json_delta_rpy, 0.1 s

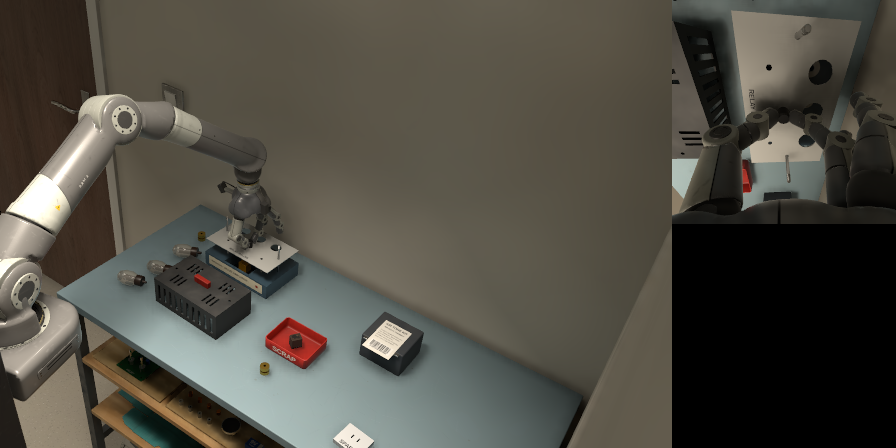R 723 -181 119, 5 -2 -100, 97 -25 5, 12, tips 0 -19 175, 30 95 177, 0 16 177, -30 94 176. Base. Camera -629 -861 1272, 77 25 -58, 37 -93 9

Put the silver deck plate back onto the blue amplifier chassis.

{"arm": {"position": {"x": -0.2, "y": 0.3, "z": -11.5}, "grip": 0.00}}
